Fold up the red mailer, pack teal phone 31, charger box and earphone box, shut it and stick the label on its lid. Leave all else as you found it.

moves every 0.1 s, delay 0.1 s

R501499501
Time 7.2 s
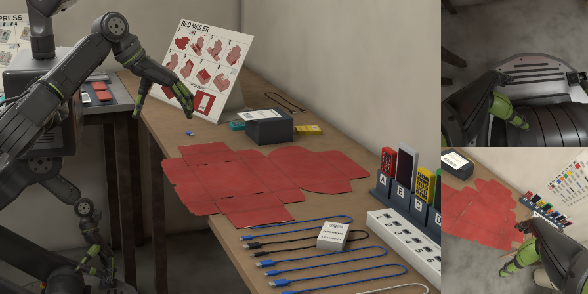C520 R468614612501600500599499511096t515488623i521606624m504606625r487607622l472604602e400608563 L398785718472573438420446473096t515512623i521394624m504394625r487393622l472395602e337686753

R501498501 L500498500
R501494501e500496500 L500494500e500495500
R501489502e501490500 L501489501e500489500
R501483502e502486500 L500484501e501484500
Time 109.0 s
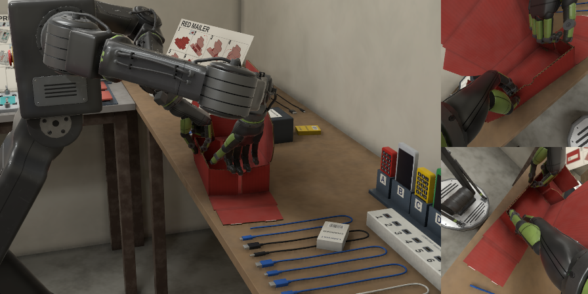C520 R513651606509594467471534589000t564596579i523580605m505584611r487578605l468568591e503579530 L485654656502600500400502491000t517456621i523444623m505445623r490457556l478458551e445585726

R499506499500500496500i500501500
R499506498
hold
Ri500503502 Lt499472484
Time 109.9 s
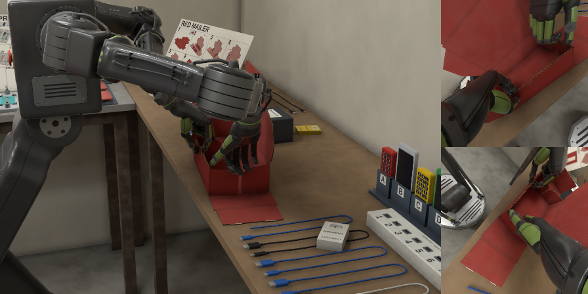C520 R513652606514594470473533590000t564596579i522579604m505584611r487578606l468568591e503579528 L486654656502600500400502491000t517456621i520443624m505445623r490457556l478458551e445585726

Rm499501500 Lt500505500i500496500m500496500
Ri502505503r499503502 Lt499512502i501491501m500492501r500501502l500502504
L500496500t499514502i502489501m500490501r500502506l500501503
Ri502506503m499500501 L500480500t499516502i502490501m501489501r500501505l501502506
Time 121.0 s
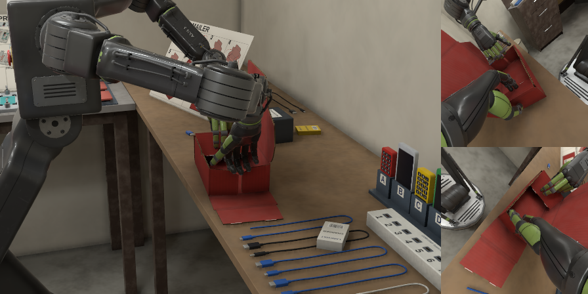C520 R513652606514595471473531591000t564596579i523580605m505584611r487578606l468568591e503579528 L498653672503599489479512597038t515475623i524423625m506420625r490459563l478461557e444563730

L499504501519500504500e525474476
L500502500519500504500e527471470
L500501498519500504500t500498500i500506500m500505500e527473466
L500501499515500503500m500505500
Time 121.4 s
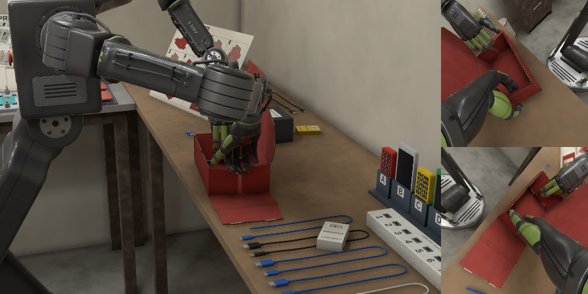C520 R513652607514595471473531591000t564596579i523580605m505584611r487578606l468568591e503579528 L498656673496598519479481596034t515475623i523426625m506425625r490459563l478461557e454552720

hold
hold
Ri501504502
R499499502500500500500m500501500 L499500502500500500500
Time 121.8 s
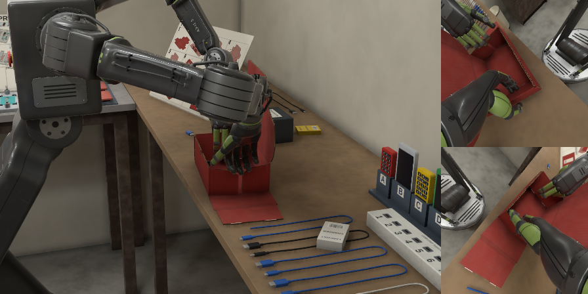C520 R513652606514595472473531591000t564596579i523580605m505583611r487578606l468568591e503580528 L498655672494596528479472594031t516473624i524428626m507426625r490459563l478461557e459547713

hold
Lt500497499i500504499m500504499
Ri500500501r500501500 Li500504499
Ri500499500
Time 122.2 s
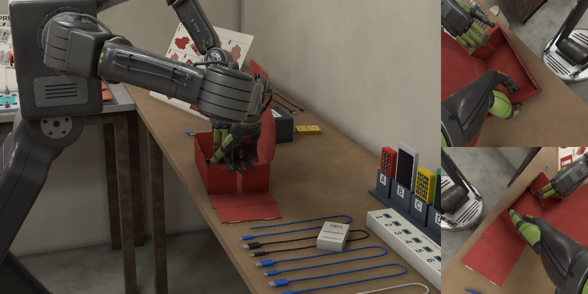C520 R513651607514595473473530591000t564596579i524583606m505584611r485580607l468568591e502580527 L498656673494596528479472594027t516473623i524431625m507429625r490459563l478461557e459547713

Rr501500500 Lt500496500m500503500
R500503498497500500500r501500500 Lt500494499i499503499m499504499
R499508497495500500500i500499500r501500499 L498500501t500493499i499504499
R499511496493500500500i500499500r501500500 L497501502t501491498i499505499m500506498e499504503
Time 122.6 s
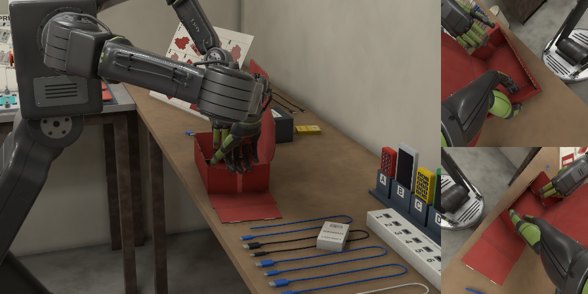C520 R514652607514595472473531591000t564596579i524581606m505584611r487579606l468568591e502580528 L498655673494596528479472594026t515472623i523432625m506430625r490459563l478461557e459547713

R499511495r500501501 L498501502501500501500t501491498r500500499l501499499e499504503
Ri500503501 Lt502490498i500505500m500507499
Rr499504503 Lt502489497i500506499
Rr499505503 Lt502488497i500507499m499508498r500500499
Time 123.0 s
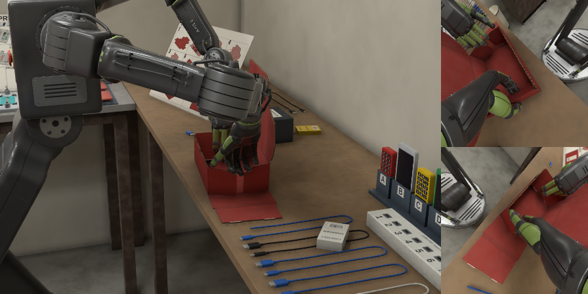C520 R514652606515594470473533590000t564596579i523578604m505584611r487575604l468568591e503580529 L498656673494596528480471593023t515470623i523433625m506431625r490459562l479460556e459547714

Ri500505502r499506504 Lt502486496i499508498m499509497l500500499
Rr499507504 L499500501500499500500t503485496i499508498m500510497
Rr499508504 Lt503484495i499509498m500510497
Ri500505503r499509504 Lt503482495m500511497
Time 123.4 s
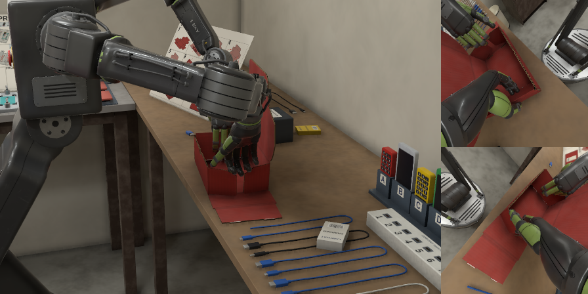C520 R514652606515594470473533590000t564596579i523579604m505584611r487575604l468568591e503580528 L498656673494596528479471593021t515470623i523435625m506432625r490459561l479460555e459548714

Ri500505503 Lt503481494i499510497m499511496r500499499
Ri500506503r499509505 Lt503480493i499510497m499512496l500500499
Rr499509505 Lt504479492i498511496m499513495
Ri501505502 Lt504478492i498511497r500500499
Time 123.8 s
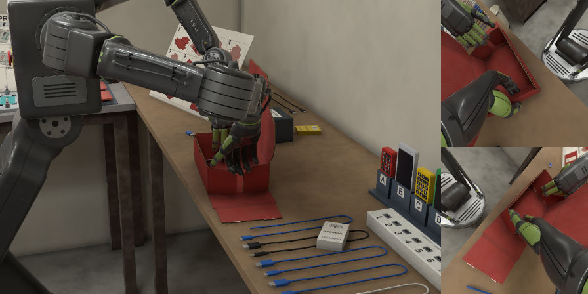C520 R513652606515594470473533590000t564596579i522580605m505584611r487577605l468568591e503580528 L498656673494596528479471593019t515469623i524436625m506433625r490458560l478460555e459548714

Rr499509504 Lt504477492i498511497m500514495
R499510497i502505502 Lt504476491i499512497
Rr498509504 L499500500497500499500t505475490i499512496m499514494
L499500500492500498500t505473489r500500499l500499499e485519522
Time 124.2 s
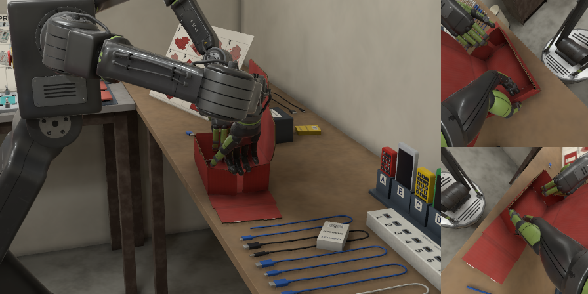C520 R514652606515594471473533591000t564596579i522580605m505584611r488578606l468568591e503580528 L498655673494596528479472594018t515469623i523437625m507435625r490459560l478460554e459548714

L499499500488500498500
L499499500487500498500t505471487i498511496r500499499e476533528
Rr497508504 L500500500487500497500
Ri502505501 L500500499487500497500t506470487i498512496m500511496r500499499l501500499
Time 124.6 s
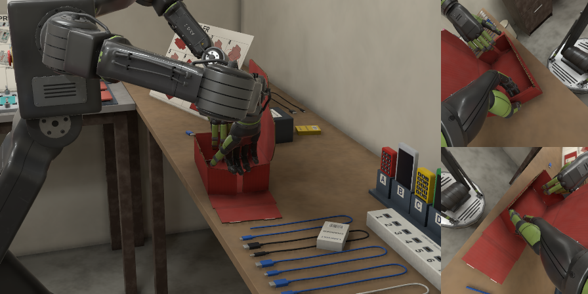C520 R514652607516594470473533590000t564596579i522580605m505584611r488578606l468568591e503580528 L498655674497599511479489597014t514467623i523439624m505437624r490458558l478459553e450558725

L500499498486500497500t506470487m500512495
L500499498485500497500t506470486i498513495
Ri503505501r496508504 L500499498484500497500t506469486r499500499
L499499498483500496500t505473488i499510496m500508496r499500498l500499499
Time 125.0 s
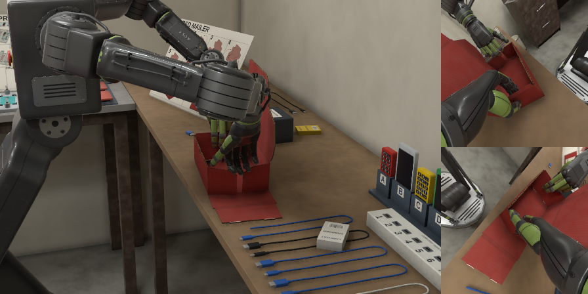C520 R513652607516594470473533590000t564596579i522580605m505584611r488578606l468568591e503580528 L498655674502600491478509597011t515466623i523440624m506440624r490457558l479459552e441568732

L500499498487500497500t506467484i499514495m499511495
Lt506467483i498514494m499512494
L501499495t506467483i498515493m499513493
Lt506467483i497516493m500514493
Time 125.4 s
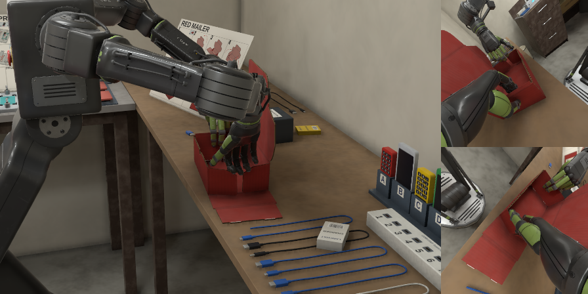C520 R513652607516594470473533590000t564596579i523580604m505584611r487578606l468568591e503580528 L497655675505597477479523595010t515465622i523440624m505439624r490458556l478458551e435576735

Ri502506502 Lt506466482
Lt506465482i498517493r500499500
hold
Ri502507502
hold
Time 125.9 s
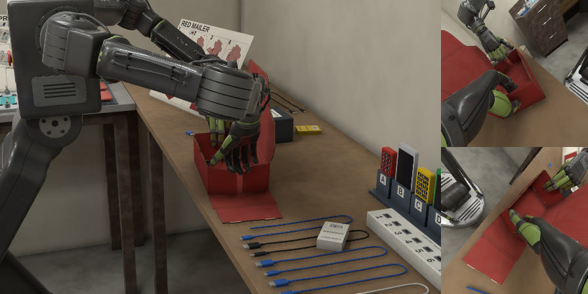C520 R513652606515594470473533590000t564596579i523580605m505584611r487578606l468568591e503580528 L497655675505597478479523595010t515464622i523440624m506439624r490457556l478458551e435576735

Rr496508503
L501499494503501501500
L501500494510501502500
L501500493516500503500
Ri503507503 L501501494518500504500
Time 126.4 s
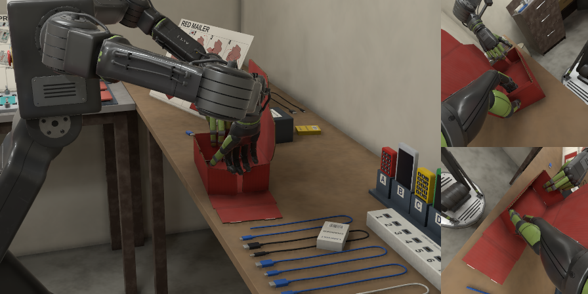C520 R513652606515594470473533590000t564596579i523580605m505584611r487578606l468568591e503580528 L498655675503599484479516596009t515464622i524440624m507439624r490457556l478458551e437573734

L501502495518500504500
L501503497518500504500e525477482
L501503498518501504500t506465481i497514494r500500499e522482482
Ri502508503 L500503498518501504500e522483480
